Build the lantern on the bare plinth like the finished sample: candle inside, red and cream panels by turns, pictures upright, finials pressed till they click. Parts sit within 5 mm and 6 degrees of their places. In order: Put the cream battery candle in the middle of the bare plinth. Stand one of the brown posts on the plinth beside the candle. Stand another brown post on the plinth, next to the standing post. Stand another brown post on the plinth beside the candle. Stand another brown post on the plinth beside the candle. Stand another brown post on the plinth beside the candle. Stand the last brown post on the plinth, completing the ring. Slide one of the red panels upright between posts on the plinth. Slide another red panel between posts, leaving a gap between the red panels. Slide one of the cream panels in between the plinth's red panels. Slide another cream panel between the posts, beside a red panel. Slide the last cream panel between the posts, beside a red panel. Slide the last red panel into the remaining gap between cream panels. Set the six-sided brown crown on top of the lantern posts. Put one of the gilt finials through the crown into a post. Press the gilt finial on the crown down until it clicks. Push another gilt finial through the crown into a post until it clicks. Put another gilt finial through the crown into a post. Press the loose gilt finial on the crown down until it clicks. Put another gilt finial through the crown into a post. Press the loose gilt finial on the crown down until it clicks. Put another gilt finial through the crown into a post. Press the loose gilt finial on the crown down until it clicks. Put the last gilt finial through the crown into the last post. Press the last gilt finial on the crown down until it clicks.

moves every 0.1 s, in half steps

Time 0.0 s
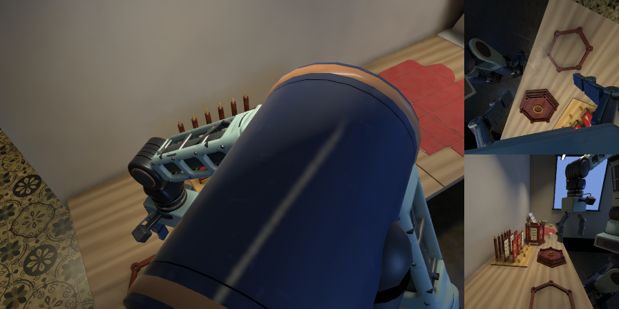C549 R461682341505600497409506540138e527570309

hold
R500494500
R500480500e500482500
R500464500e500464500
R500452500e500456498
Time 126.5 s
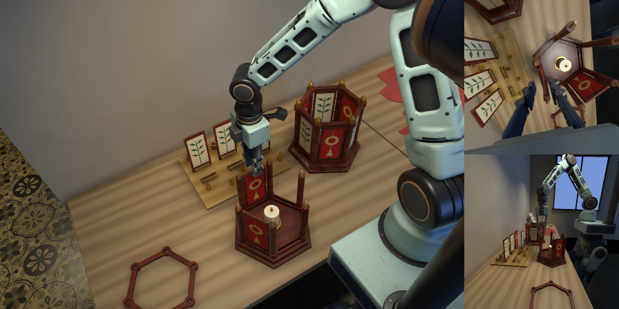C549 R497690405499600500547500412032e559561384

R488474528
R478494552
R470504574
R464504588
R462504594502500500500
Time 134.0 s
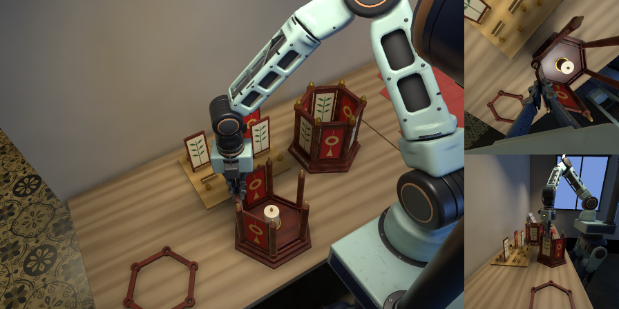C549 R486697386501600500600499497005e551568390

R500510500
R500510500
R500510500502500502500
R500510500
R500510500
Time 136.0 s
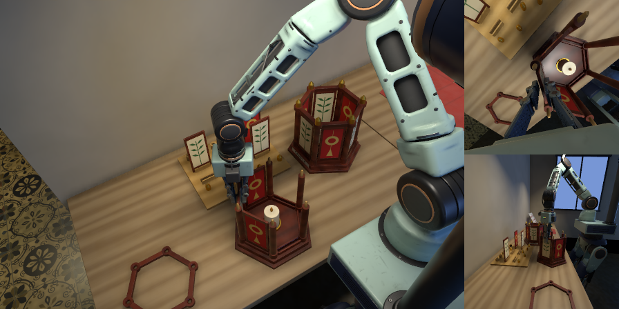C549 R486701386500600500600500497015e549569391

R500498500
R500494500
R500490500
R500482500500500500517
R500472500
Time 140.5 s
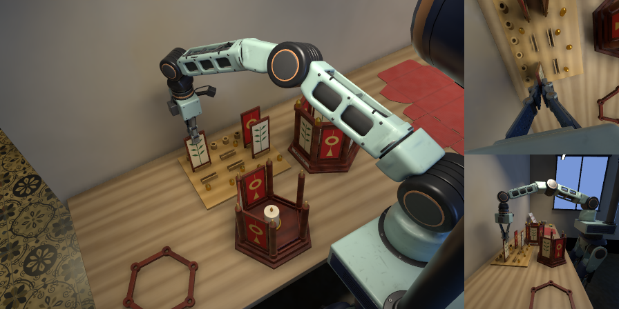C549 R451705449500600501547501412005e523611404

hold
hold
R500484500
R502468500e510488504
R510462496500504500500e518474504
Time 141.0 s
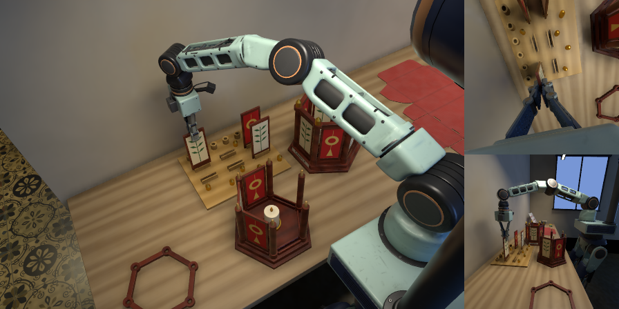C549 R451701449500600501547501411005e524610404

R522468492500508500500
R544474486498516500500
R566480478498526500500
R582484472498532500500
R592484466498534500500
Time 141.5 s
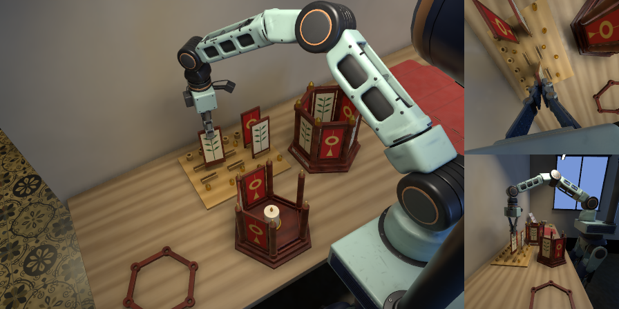C549 R465695444499600501529501404005e536592404

R594484464498534498500
R594482462498534498500
R592484462498534498500
R594484460498536498500
R590484456496536498500
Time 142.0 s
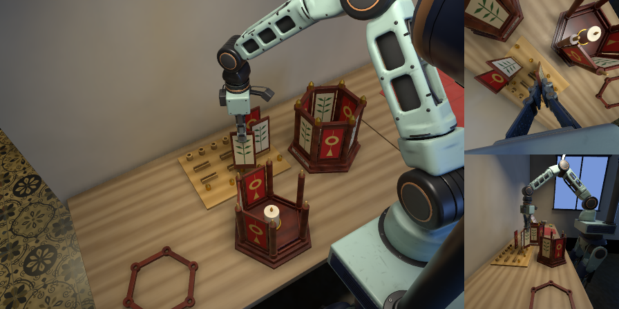C549 R493690433499600501493501400005e553571395

R586486454496534498500
R584490452498534498500
R582494448498536498500
R578502442498534498500
R570508436498534498500
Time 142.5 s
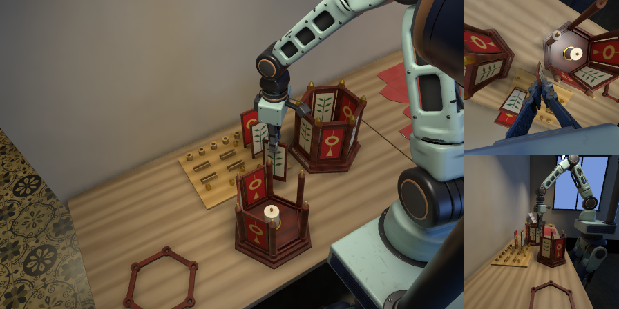C549 R515689418499600500461500408005e564558380

R552514436498530498500
R534520442498524498500
R518526462498514500500
R506526484500506500500
R502518498
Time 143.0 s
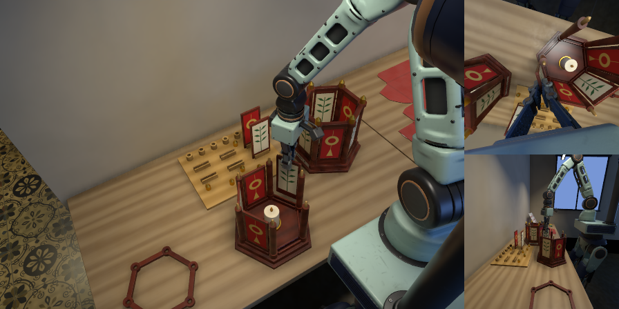C549 R522695408500600500447500415005e565554374

R498506500
hold
hold
R500500500
R498500496
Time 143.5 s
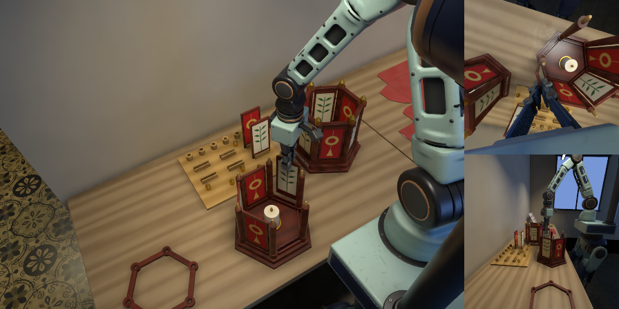C549 R522695408500600500447500415005e564555375

R496502492
R494502492
R494502492
R494500490
R496500490
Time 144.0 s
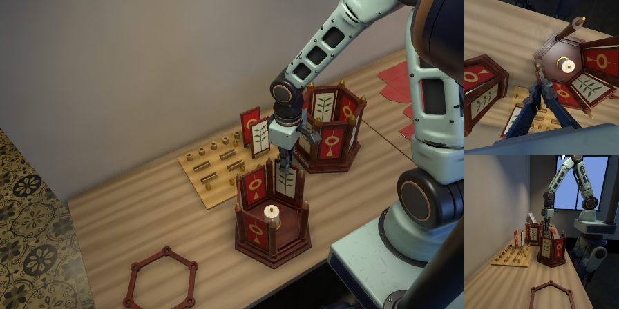C549 R520695405500600500447500415005e563555374

R496500492
R496502496
R498504498
R498504498
R500506498
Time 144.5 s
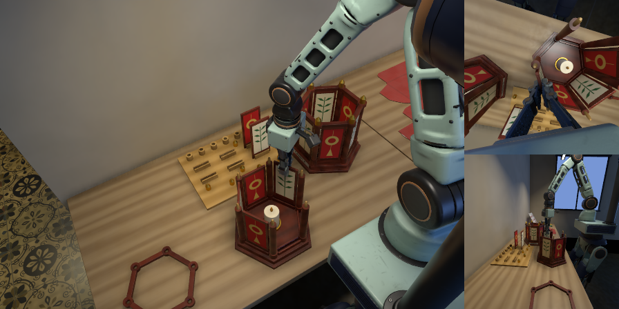C549 R519696404500600500447500415005e563555374

R500510500
R500510500
R500510500
R500510500
R500510500
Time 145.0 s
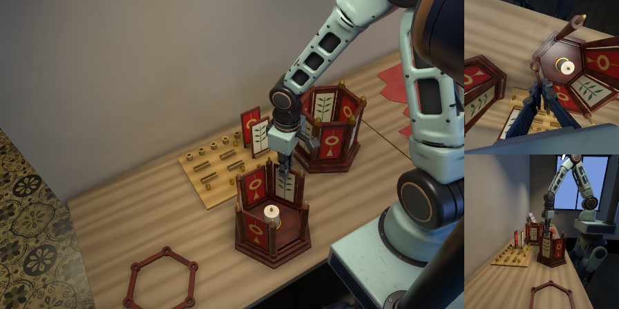C549 R520699404500600500447500415005e561556376

R500510502
R500510500
R500506500
R500500500
hold
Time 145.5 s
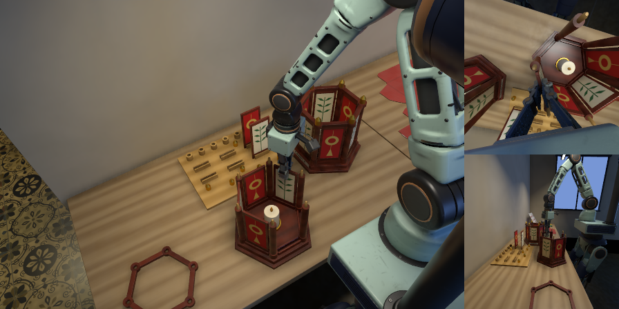C549 R519700404500600500447500415005e560557377

hold
hold
hold
hold
R500500500500500500510
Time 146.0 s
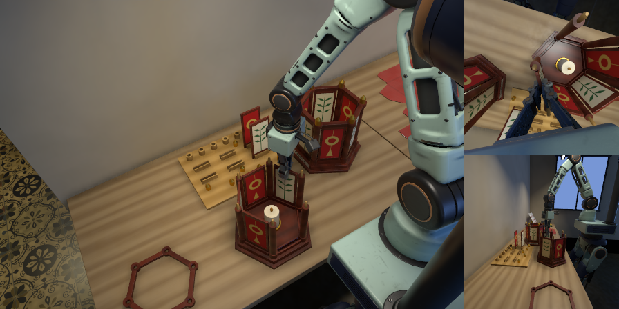C549 R519700404500600500447500415005e560557377

R500500500500500500509
hold
hold
hold
hold
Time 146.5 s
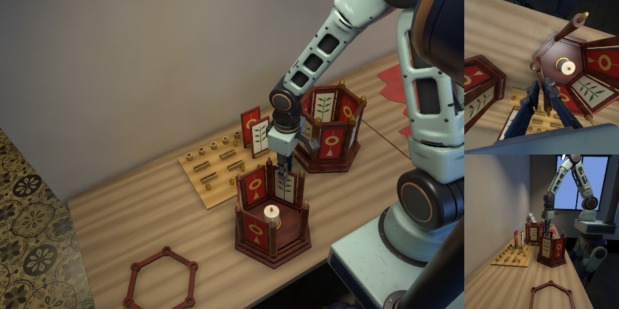C549 R519700404500600500447500415015e560557377

hold
R500498500
R500496500
R500492500
R500484500500500500517
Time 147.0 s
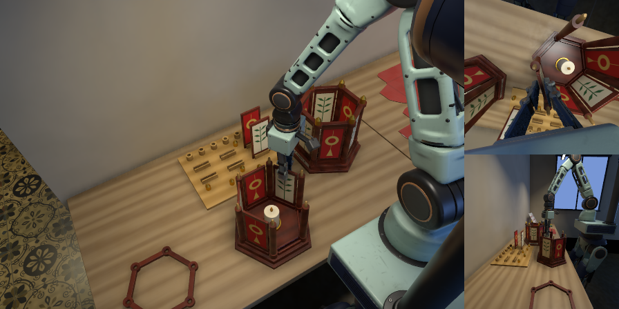C549 R520699404500600500447500415015e561556376

R500476500
R500464500
R500446500
R500432500
R502428498
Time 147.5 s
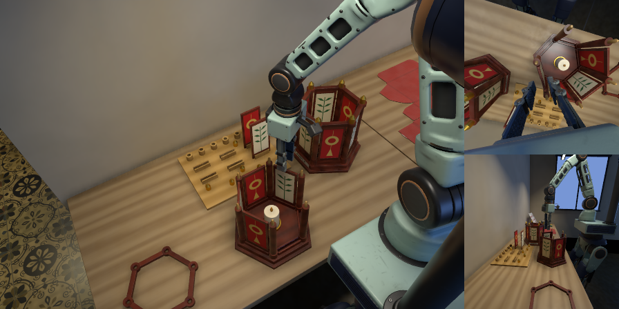C549 R520685404499600500447500415032e566551367

R502438498
R500456500
R498474500
R500490500
hold
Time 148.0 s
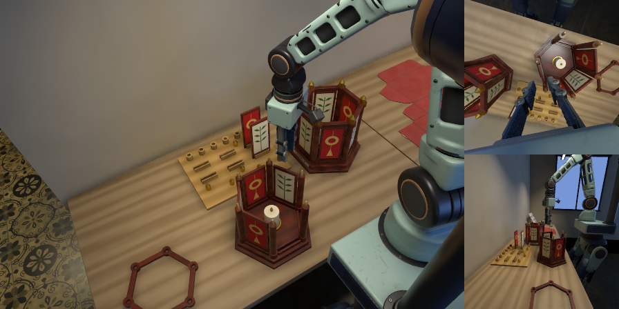C549 R520676404500600500447500415032e569548359

R500500500
hold
B500499500
B499495500
B498488500
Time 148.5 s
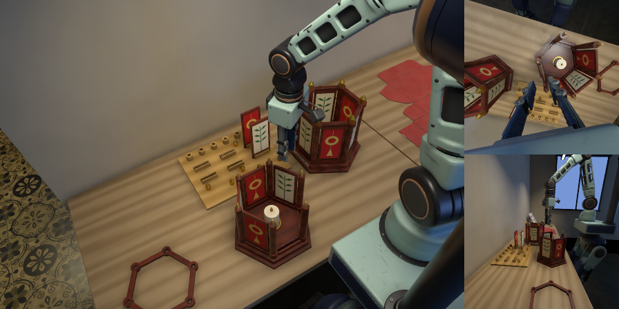C549 R520676404500600500447500415032e570548359

B496481500
B495475500
B495471500
B494468500
B494467500
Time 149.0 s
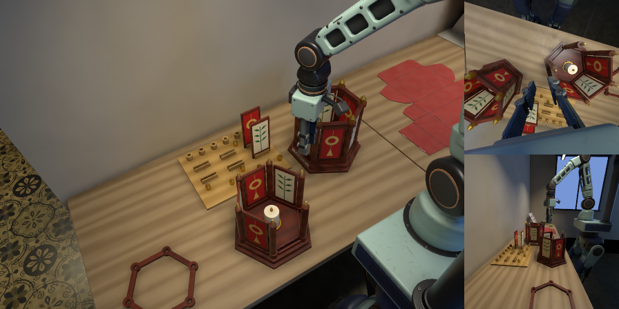C549 R534676409500600500447500415032e584548363

B494467500
B494469500
B495472500
B496477501
B497483501
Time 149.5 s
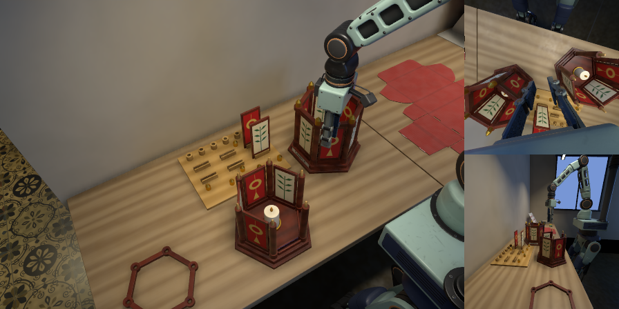C549 R550676414499600500447499415032e599548369

B498490500
hold
R498500500
hold
hold
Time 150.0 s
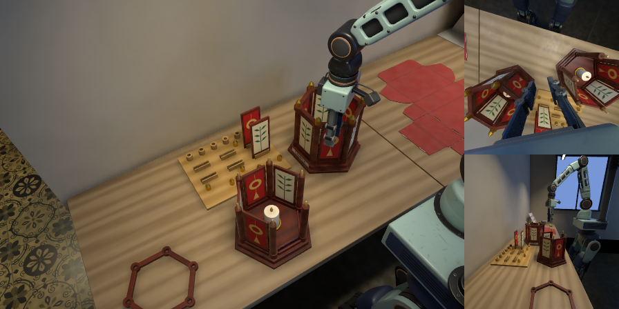C549 R552676415500600500447500415032e601548369

hold
R498488502500498500500
R492480506500496500500
R480490518500488500500
R468504532500478500500
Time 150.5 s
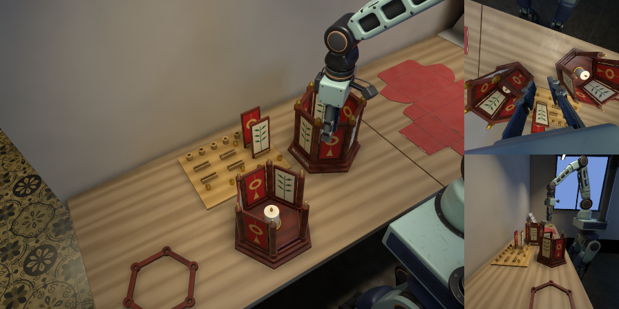C549 R549674417500600500453500412032e601549370

R456514546500472500500
R450518552500468500500
R446522554500466500500
R444522554502464500500
R444520552502464500500
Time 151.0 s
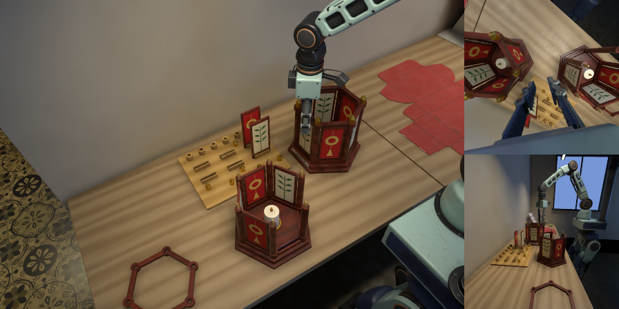C549 R535679432501600499483499401032e594557388

R446520552502466502500
R446520554502466502500
R446520554502466502500
R446520552502466502500
R446520552502466502500
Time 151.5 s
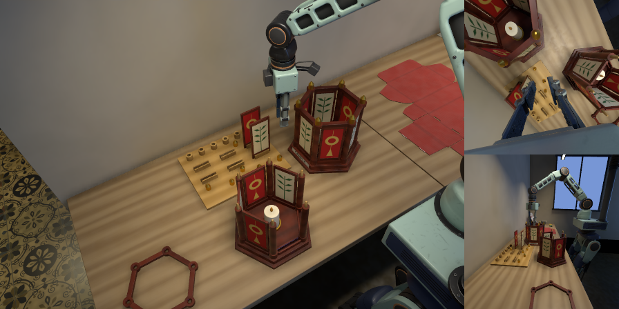C549 R520685446500600499515499401032e585570404

R446520554502466500500
R444522554502466500500
R448522550500468502500
R452520546500470502500
R468522534502480502500
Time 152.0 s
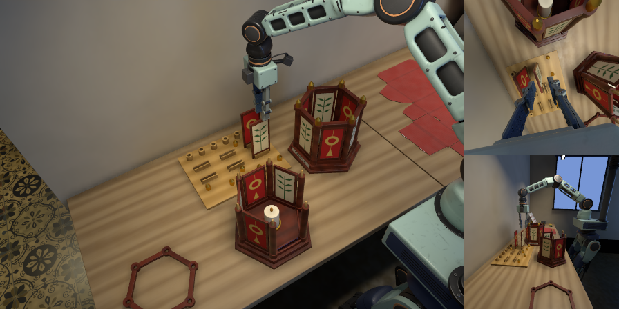C549 R507690459501600499542498409032e575587415

R482522516502490502500
R494512504
R500504500
R502500500502500500500
hold
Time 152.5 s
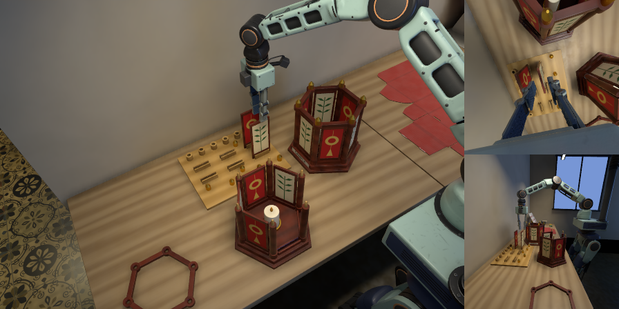C549 R505693461500600500547500412032e573590416

R498502500
R496514500
R496528500
R498542500
R500550500
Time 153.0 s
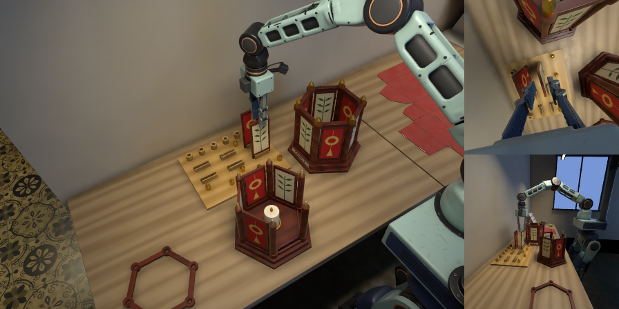C549 R504700461500600500547500412032e572593417

R500544500
R498530500
R498514500
R500504500
hold
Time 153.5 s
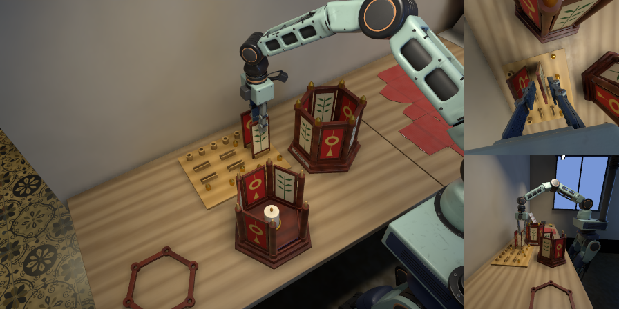C549 R504706461500600500547500412032e570596418

R500500500500500500468
R500500500
hold
hold
hold
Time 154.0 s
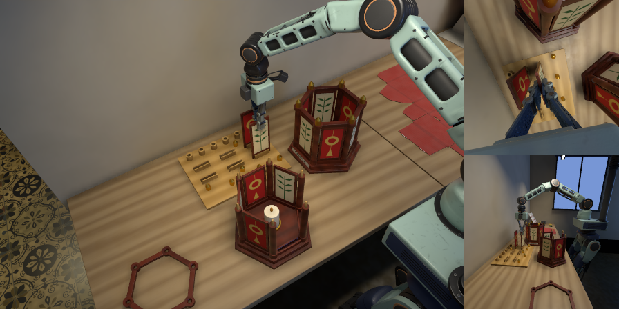C549 R504706461500600500547500412005e570596418

hold
hold
hold
R500482500
R500462498
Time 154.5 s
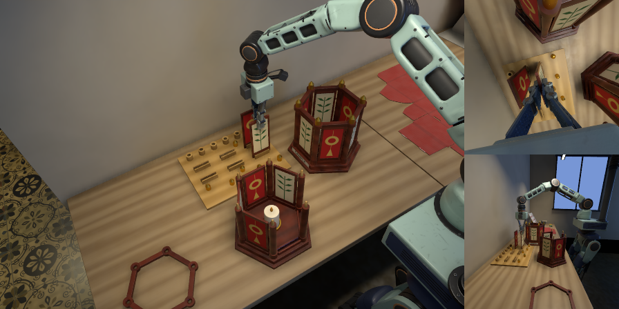C549 R504704461500600500547500412005e571596418

R502442486e518466490
R504434470
R508424454
R510416440
R510410432
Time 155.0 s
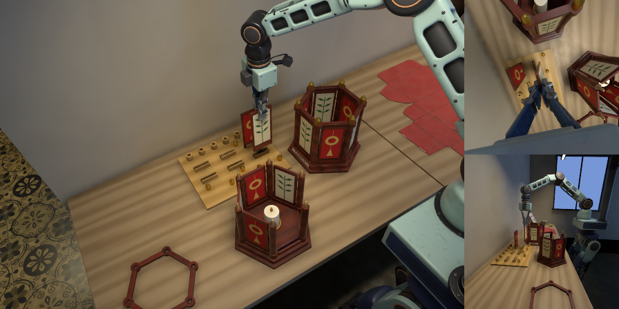C549 R505686451500600500547501412005e577581411

R508410432
R508410432
R510412432
R510414432
R510412430
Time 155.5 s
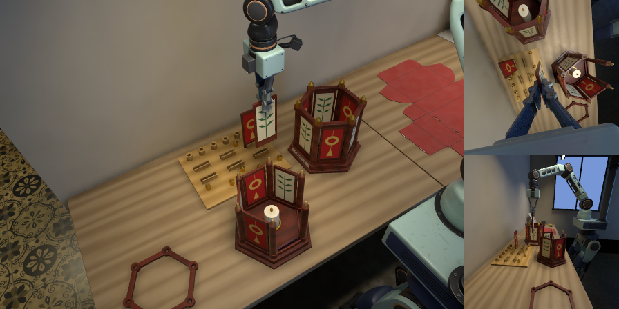C549 R508661433499600501547501412005e584564396

R510418424
R510430416
R512456404
R514480394
R514508394
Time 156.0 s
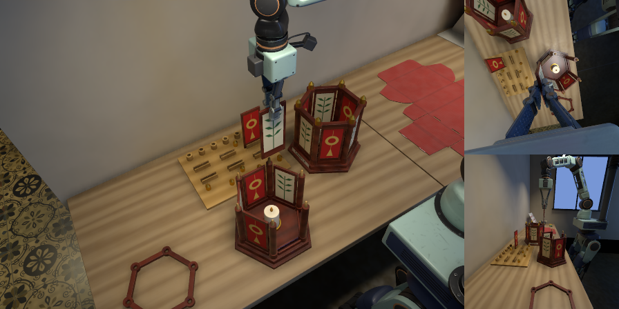C549 R511646409500600500547501411005e591553378

R512532398498498498500
R512556410
R510572424
R508588436
R506596446
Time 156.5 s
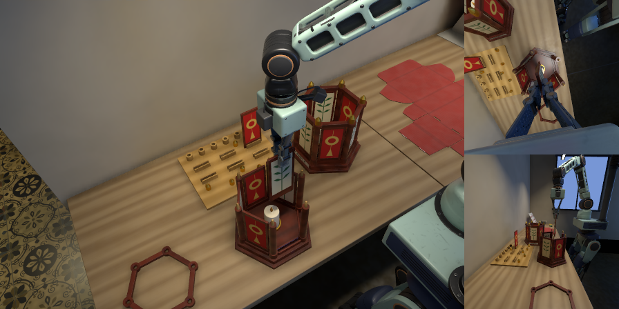C549 R514665384501600500547500412005e591551372

R506598452e468518526
R506598454e462522528
R506596456e454524524
R504588462e452524518
R502566476e462522514
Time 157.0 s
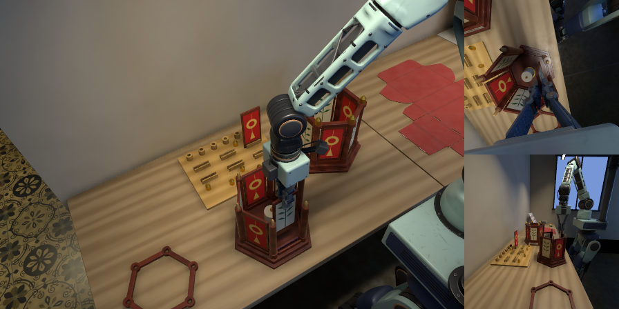C549 R516689373501600500548499412005e579557378

R502542490e474516510
R502520498
hold
hold
hold
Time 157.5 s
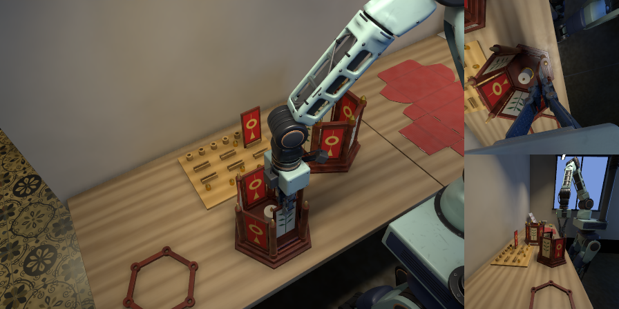C549 R516694372500600500548499412005e575559380

hold
R500500500
R500504496
R500506494
R502506492
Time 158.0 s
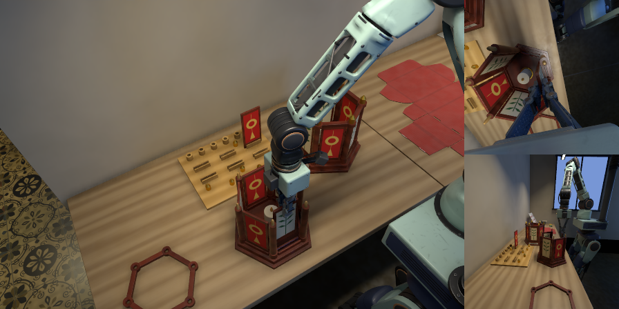C549 R516695371500600499547499412005e574560380

R502506492
R502506492
R504504490
R504502490
R504502490
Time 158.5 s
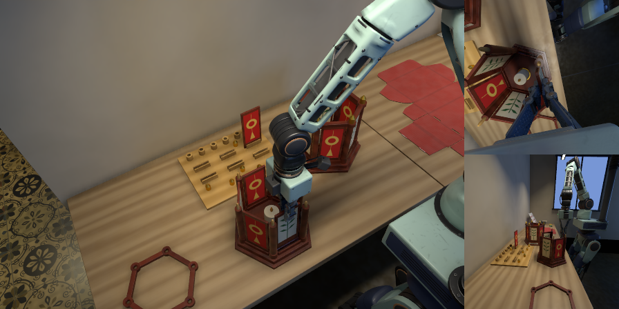C549 R517696368500600500547499412005e573560379

R504502492
R504500494
R502502496
R502504496
R502506498
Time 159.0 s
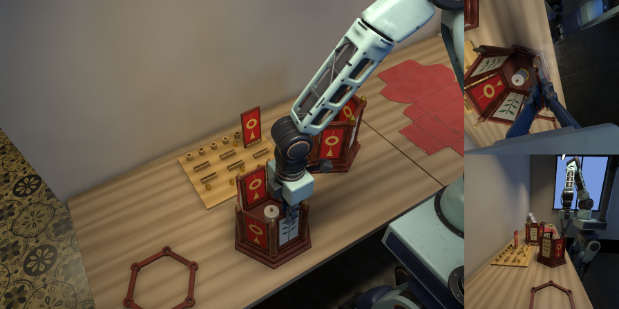C549 R518697367500600500548499412005e573559378

R500508500
R500510500
R500512500
R500512500
R500510500
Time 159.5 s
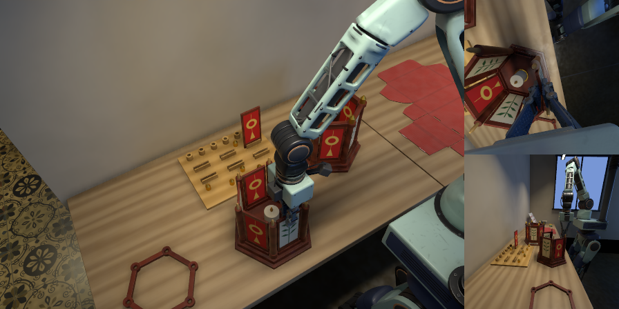C549 R518700367501600499548499412005e571561379

R500510500
R500510500
R500506500
R500500500
hold
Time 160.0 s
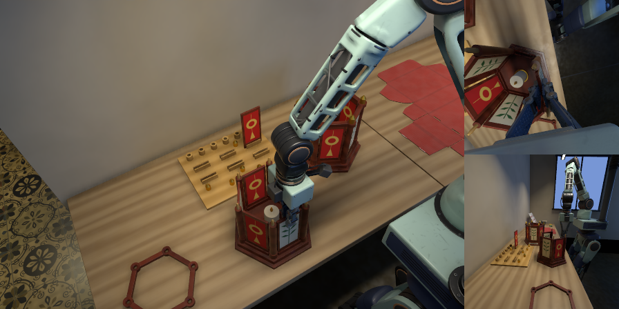C549 R518701367500600500547499412005e570561379

hold
hold
hold
hold
R498500500500500500510
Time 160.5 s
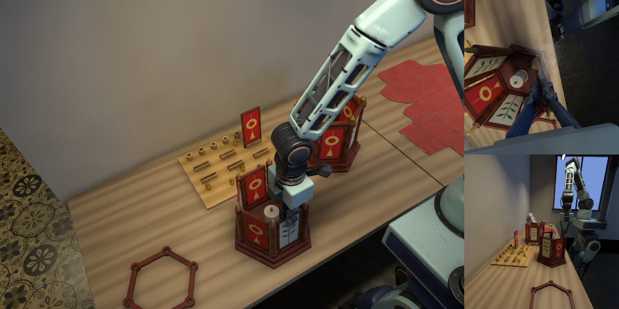C549 R518701367500600500548499412005e570561379

R498500500500500500509
hold
hold
hold
hold
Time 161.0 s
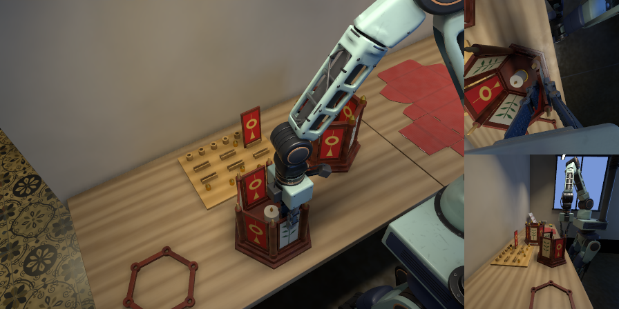C549 R517701367500600499548499412015e570561379

hold
hold
hold
R500498500
R500494500
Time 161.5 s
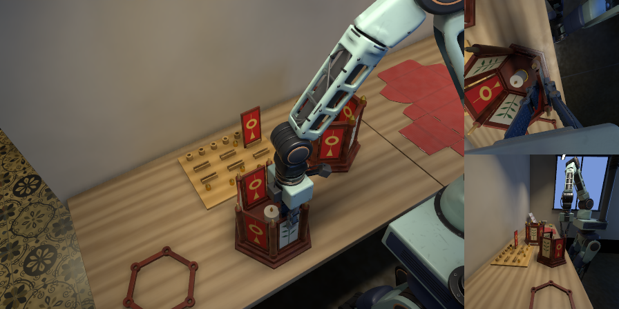C549 R517701367500600500548499412015e570561379

R500490500
R502482500500500500517
R502470500
R500458500
R500446502
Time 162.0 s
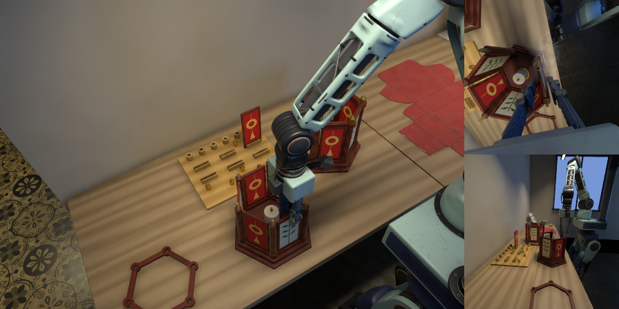C549 R517693367500600500548500412032e575558377

R496450516
R492466540
R488478566
R484482588
R482482598
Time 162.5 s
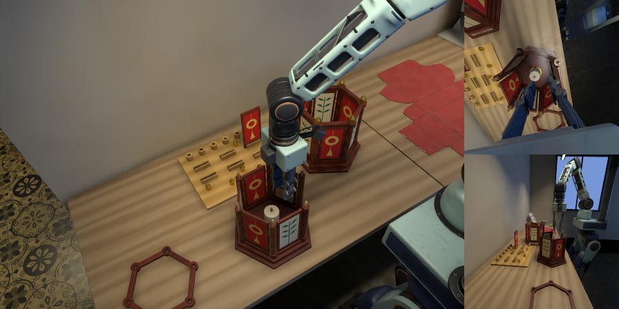C549 R515684380500600499548499412032e582556380

R480484602
R480486602
R480490602
R480496602
R480500604502502502500
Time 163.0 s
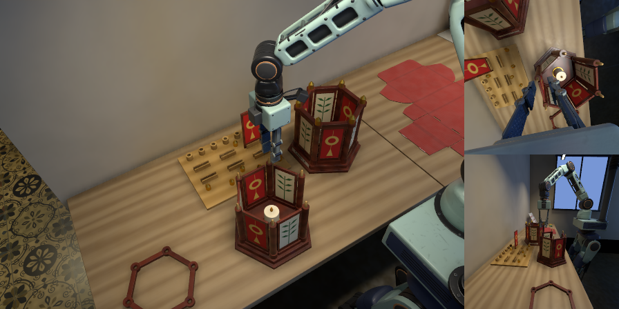C549 R509681411501600499547499412032e581563392

R480502604
R480506604
R480510602
R480516604
R480518602e482558550
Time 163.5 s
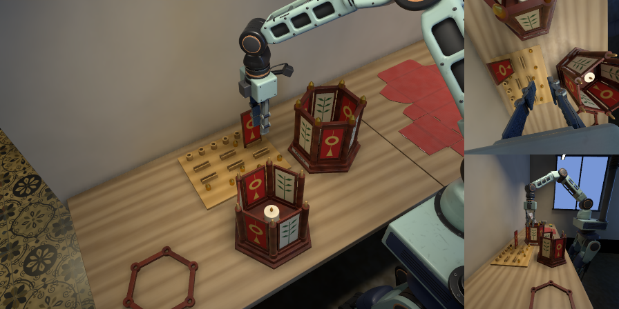C549 R504684437500600499547499412032e577575405

R480520600e482562548
R480520600
R480520600
R480520596
R480520586
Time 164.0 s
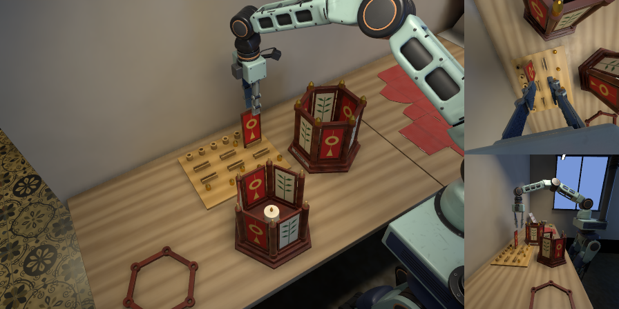C549 R499690467500600499547499412032e569595417

R486520566
R490522538
R494516516
R498508504
R498500500502500502500
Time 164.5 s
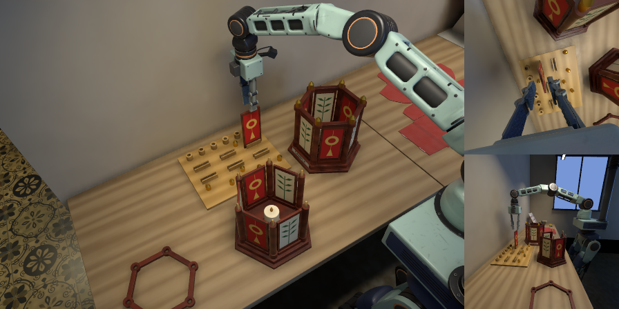C549 R497694474500600499547499412032e564607419

hold
hold
R500514498
R500528498
R500540500
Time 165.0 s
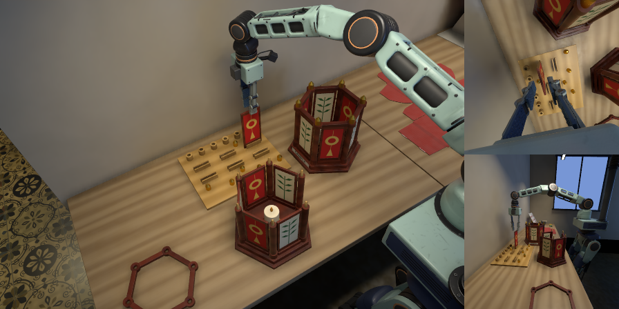C549 R497698474500600500547500412032e564607419

R498546500
R500542500
R500528500
R500512500
R500504500
